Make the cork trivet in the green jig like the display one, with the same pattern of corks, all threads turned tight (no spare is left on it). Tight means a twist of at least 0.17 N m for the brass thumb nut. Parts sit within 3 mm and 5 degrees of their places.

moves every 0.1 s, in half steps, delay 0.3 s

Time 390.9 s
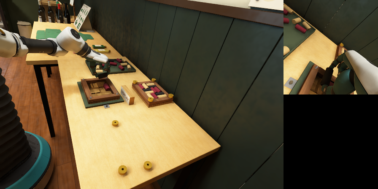C533 R463591425517598509587481545028t515518624i516575626m506545563r490543556l478541551e397529339

hold
hold
hold
hold
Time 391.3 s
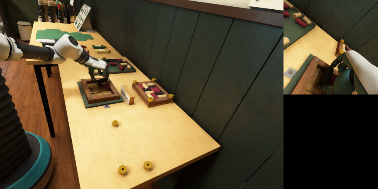C533 R463596423517598509587481545028t515518624i516575626m506545563r490543556l478541551e395531340

R499498502
hold
R500498503
hold
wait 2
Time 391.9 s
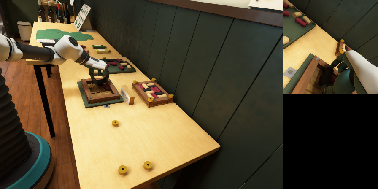C533 R463596423517598509587481545028t515517624i516575626m506545563r490543556l478541551e395531340

R497500503498498499500
R497502503498496499500
R499506504
R499508504
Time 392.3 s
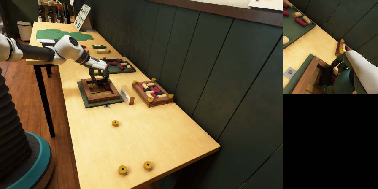C533 R463596423517598509587481546028t515517624i516575626m506545563r490543556l478541551e395531340

R499508502
R499508502
hold
hold
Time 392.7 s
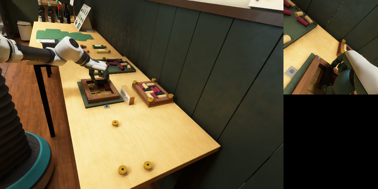C533 R463598423517598509586481547028t515517624i516575626m506545563r490543556l478541551e394533341

hold
Rt502516497i501484497
Rt501505499i500495499
Rt500499500i500501500
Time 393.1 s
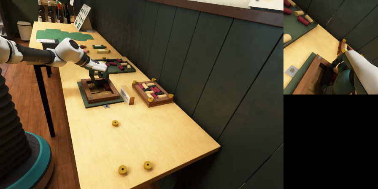C533 R463599424518598509586480547028t515517624i516575626m506545563r490543556l478541551e393533342

R499496502t500497500i501503500
R499496502t500495500i501505500
Rt500494500i500507500m500499505r500498504l500500503
Rt499497500i499505500m500498507r500499503l500499503
